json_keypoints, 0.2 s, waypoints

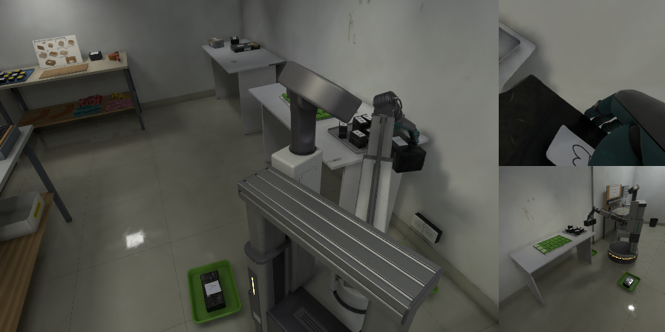R 644 241 880, -1 0 -100, 85 -52 0, 93, tips 15 -15 120, 21 108 117, 4 107 122, -13 108 118, -28 97 101. Base. Camera -536 -275 1587, 48 67 -57, 78 -62 -8
{"arm": {"points": [644.8, 241.5, 999.8, 595.9, 270.9, 880.1, 692.1, 211.6, 879.6], "thumb": [14.9, -14.7, 120.4], "index": [21.4, 107.9, 117.3], "middle": [4.1, 107.4, 121.7], "ring": [-12.6, 108.0, 117.6], "little": [-28.4, 97.2, 100.8]}, "base": [0.0, 0.0, 0.000]}

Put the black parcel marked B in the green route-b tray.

{"arm": {"points": [669.7, 206.0, 975.4, 621.0, 235.2, 855.7, 716.6, 176.2, 855.1], "thumb": [11.6, 1.3, 122.4], "index": [21.4, 97.9, 120.3], "middle": [4.5, 100.4, 122.7], "ring": [-12.4, 101.1, 119.8], "little": [-28.4, 97.2, 101.0]}, "base": [0.2, 0.0, 0.000]}
